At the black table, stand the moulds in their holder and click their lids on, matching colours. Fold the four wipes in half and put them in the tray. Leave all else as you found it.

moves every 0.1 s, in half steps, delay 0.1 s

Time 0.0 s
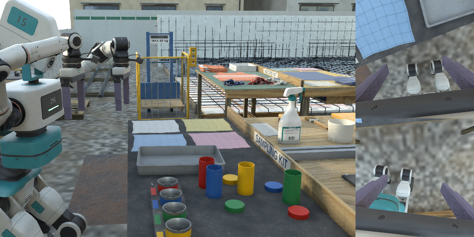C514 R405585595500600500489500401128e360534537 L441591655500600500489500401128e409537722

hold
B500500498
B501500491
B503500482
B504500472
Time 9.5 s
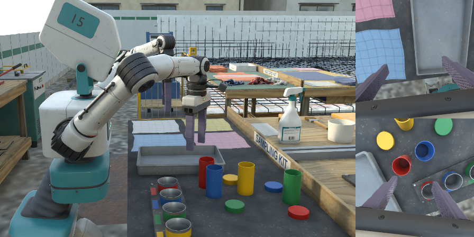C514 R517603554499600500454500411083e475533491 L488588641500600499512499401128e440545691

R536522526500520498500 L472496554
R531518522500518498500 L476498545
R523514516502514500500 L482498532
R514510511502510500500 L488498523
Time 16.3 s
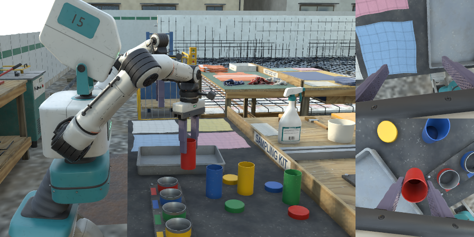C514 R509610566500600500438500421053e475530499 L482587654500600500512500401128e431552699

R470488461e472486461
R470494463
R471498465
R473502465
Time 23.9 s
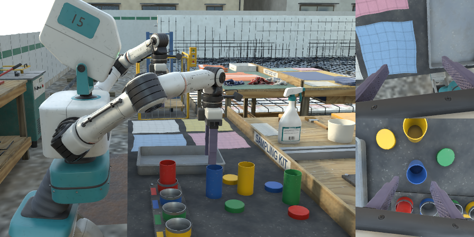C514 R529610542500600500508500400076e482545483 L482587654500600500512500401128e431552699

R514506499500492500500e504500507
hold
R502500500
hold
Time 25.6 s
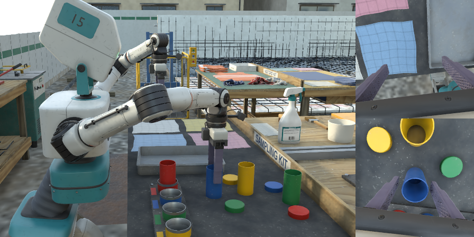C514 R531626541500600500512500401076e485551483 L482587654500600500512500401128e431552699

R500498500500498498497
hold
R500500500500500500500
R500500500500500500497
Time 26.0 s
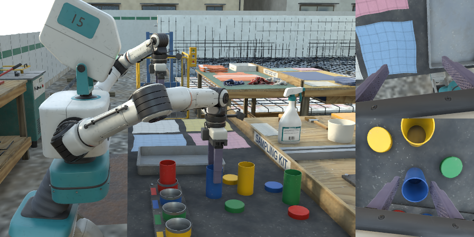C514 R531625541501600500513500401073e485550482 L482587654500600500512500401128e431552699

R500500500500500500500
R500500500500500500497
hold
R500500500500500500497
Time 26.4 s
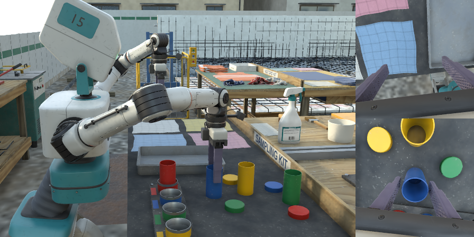C514 R531626541500600500512500401067e485551482 L482587654500600500512500401128e431552699

hold
R500500500500500500497
hold
R500500500500500500497
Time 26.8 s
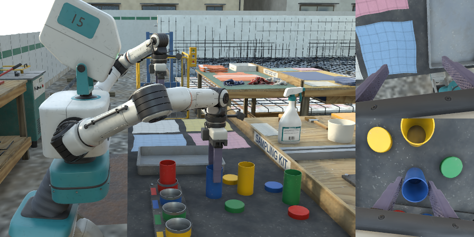C514 R531626541500600500512500401061e485551482 L482587654500600500512500401128e431552699

hold
R500500500500500500497
hold
R500500500500500500497
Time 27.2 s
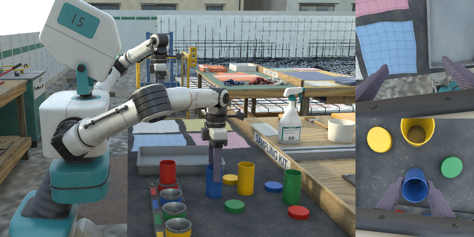C514 R531626541500600500512500401055e485551482 L482587654500600500512500401128e431552699

hold
R500500500500500500497
hold
R500500500500500500497
hold
R500500500500500500497
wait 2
R498490498e495488503
R495478497
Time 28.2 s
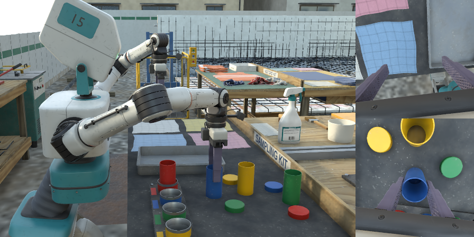C514 R531625541500600500512500401052e484550482 L482587654500600500512500401128e431552699

R493466495
R490460492
R486462489500502502500
R481466485
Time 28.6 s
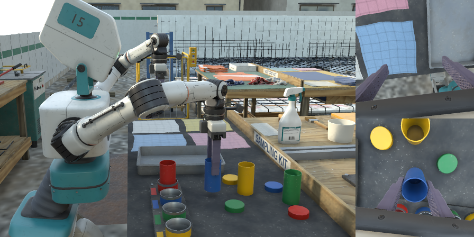C514 R529617540500600500512500401052e482547481 L482587654500600500512500401128e431552699

R475472478
R472474471
R469478465
R466480464
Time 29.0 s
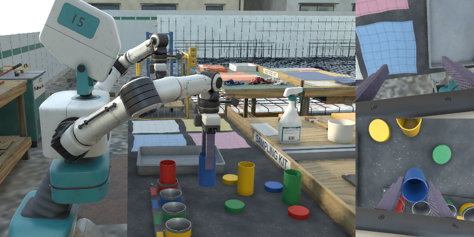C514 R523611534500600500512500401052e477546474 L482587654500600500512500401128e431552699

R462484465
R461488469e469498465
R460494475e470498471
R460498481e474502472
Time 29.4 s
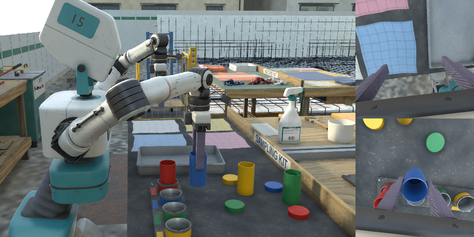C514 R515609527500600500512500401052e470546466 L482587654500600500512500401128e431552699

R458500486e477506474
R456500486e477506474
R453504487e477508474
R453504489e477508476
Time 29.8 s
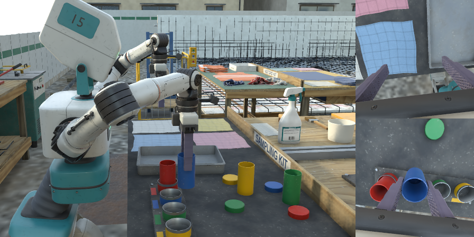C514 R505609524500600500512500401052e465547460 L482587654500600500512500401128e431552699

R458506492e480508480
R464506493e482506483
R473506495
R481504498
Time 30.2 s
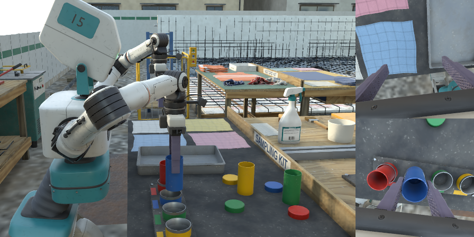C514 R498610522500600500512500401052e461548457 L482587654500600500512500401128e431552699

hold
R498500500
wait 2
R500502500
R498506498500498500500
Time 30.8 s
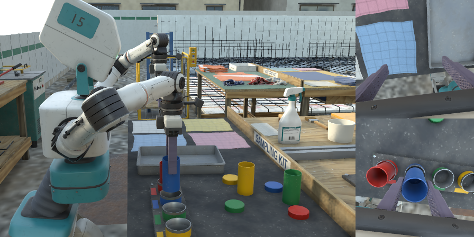C514 R496611522500600500511500401052e460549456 L482587654500600500512500401128e431552699

R498510498
R500510500
R500510500
R500510500
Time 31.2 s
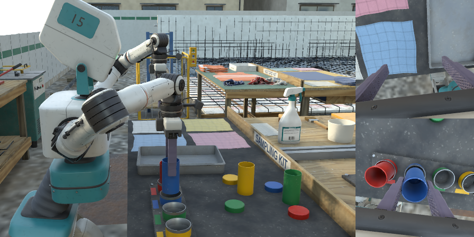C514 R496613522500600500512500401052e461550456 L482587654500600500512500401128e431552699

R500510500
R500510500
R500510500
R500510500
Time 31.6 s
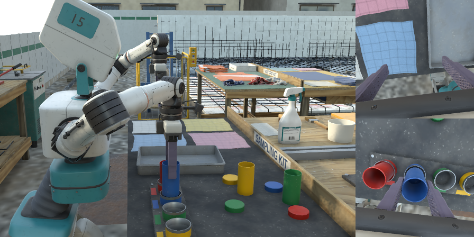C514 R496615522500600500512500401052e461551455 L482587654500600500512500401128e431552699

R500512500
R500512500
R500510500
R500510500
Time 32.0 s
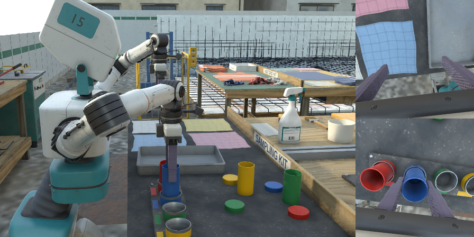C514 R496618522500600500512500401052e461552455 L482587654500600500512500401128e431552699

R500510500
R500510500
R500510500
R500510500
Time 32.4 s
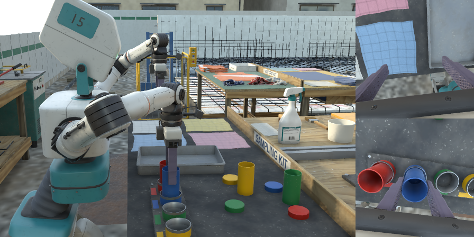C514 R496620522500600500512500401052e462553455 L482587654500600500512500401128e431552699

R500510500
R500510500
R498510500
R500510500
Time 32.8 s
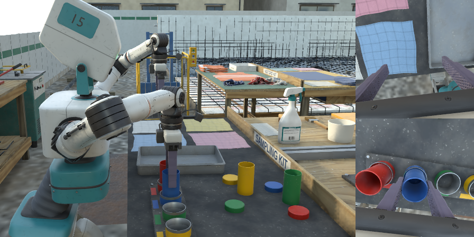C514 R496622522500600500512500401052e462553455 L482587654500600500512500401128e431552699

R500510500
R500510500e498498500
R500500500
hold
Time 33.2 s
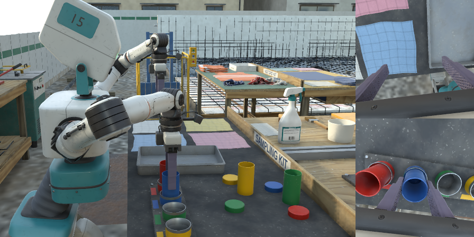C514 R496623522500600500512500401052e462553455 L481587654500600500512500401128e431552699

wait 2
R500500500500500500497
hold
R500500500500500500517
hold
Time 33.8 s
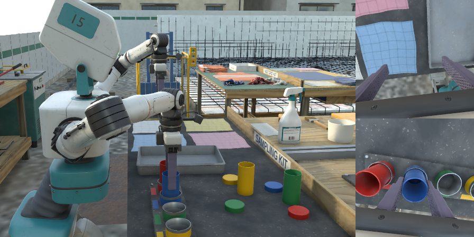C514 R496623522500600500512500401052e462553455 L482587654500600500512500401128e431552699

hold
hold
hold
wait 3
R500486500
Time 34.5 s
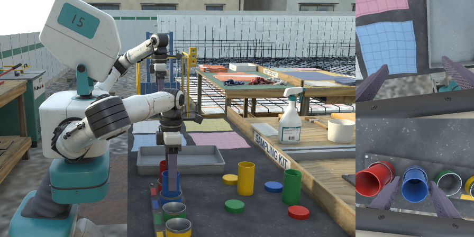C514 R496623522500600500512500401069e462553455 L482587654500600500512500401128e431552699

R500472500
R500460500
R500454500
R500452500
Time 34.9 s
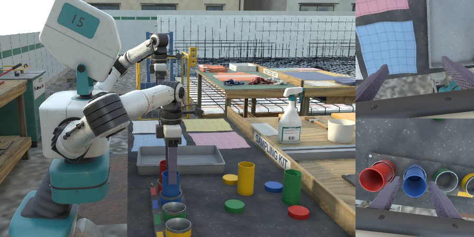C514 R496615522500600500512500401069e461551455 L482587654500600500512500401128e431552699

R500456500
R507466503500500498500
R518476507501500494503
R533482514501500494500
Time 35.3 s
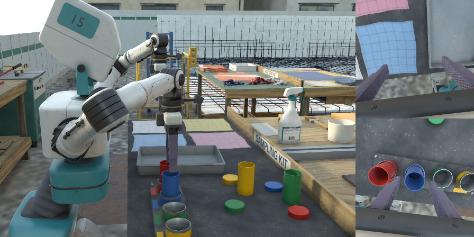C514 R497608522501600500512500401069e461549456 L482587654500600500512500401128e431552699

R549486519501500494504
R560488525500500492500e524480530
R566490526500500492505e525480534
R569490527502500491500e528484537
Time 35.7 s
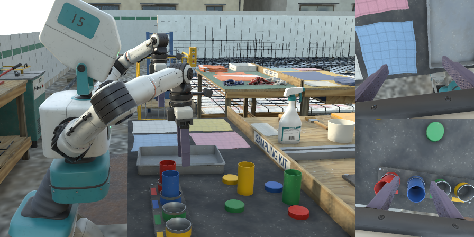C514 R510604527507600501512500401076e466545463 L482587654500600500512500401128e431552699

R571494527502500491500
R566496526500500492500
R560498525500500492500
R558500523500500492500
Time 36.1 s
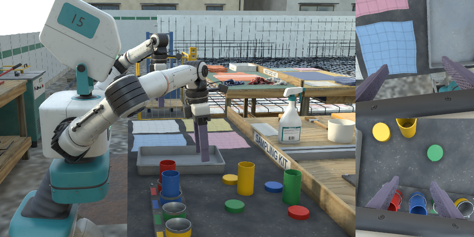C514 R522603532511599501512500401076e471544469 L482587654500600500512500401128e431552699

R556502524501500494500
R554504524501500494500e521496533
R553504522502500491500
R553506522502500491500
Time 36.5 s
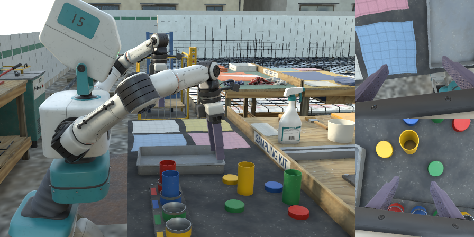C514 R536604538517599502512500401076e478543478 L482587654500600500512500401128e431552699

R555508522501500494500
R556510524501500494500
R554510524500500492500
R551512521500500492500
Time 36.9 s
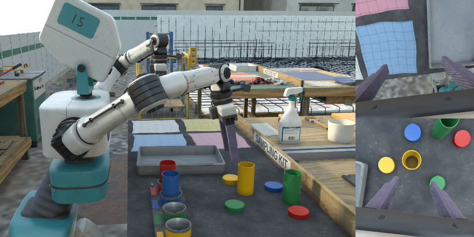C514 R548606543521598503512500401076e483545486 L482587654500600500512500401128e431552699

R547512519501500494500
R540512517501500496500e513504526
R531510514501500496500
R522506510
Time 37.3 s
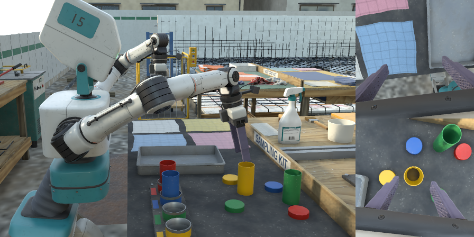C514 R556608547524597503512500401076e487547492 L482587654500600500512500401128e431552699

R515506505499500496500
R509504502
hold
hold
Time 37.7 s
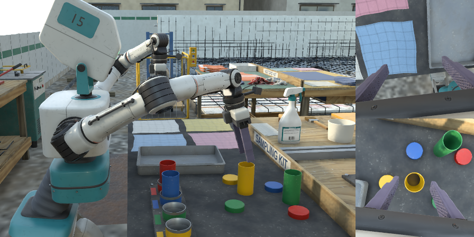C514 R558609548526597503512500401076e488548493 L482587654500600500512500401128e431552699

R500512500
R502526500
R502538500
R504542501502502502500
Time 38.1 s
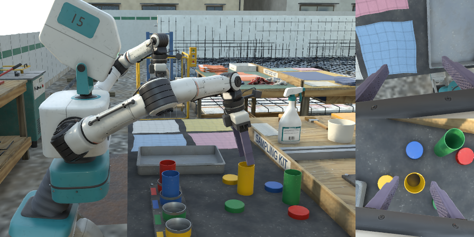C514 R559614548526597503512500401076e488549492 L482587654500600500512500401128e431552699

R504544501
R504540501
R500536502
R502528502
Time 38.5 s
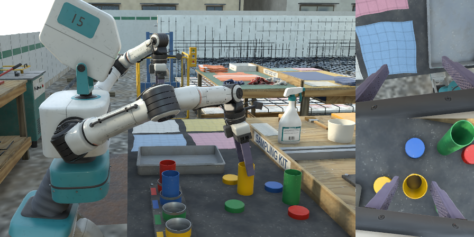C514 R559623548525597504512501401076e490553492 L482587654500600500512500401128e430552699

R502516500
hold
hold
R498500500500500500497
hold
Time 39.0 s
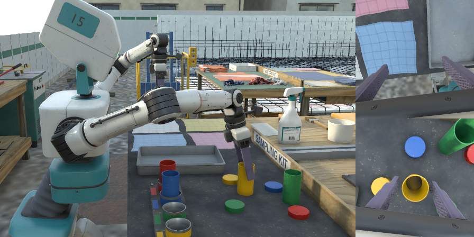C514 R560625548525597504512501401076e491554492 L482587654500600500512500401128e430552699

hold
hold
R500498500500500500497
hold
